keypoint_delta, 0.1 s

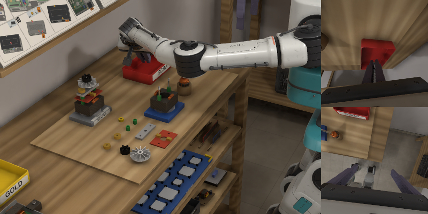R 283 750 1737, 0 100 0, 46 0 89, 128. L -75 876 1694, 13 74 66, -98 -1 21, 7. Base. Camera 955, -1 54 84, 100 3 0

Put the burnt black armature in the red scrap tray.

R500500499 L500527505506498501493498504
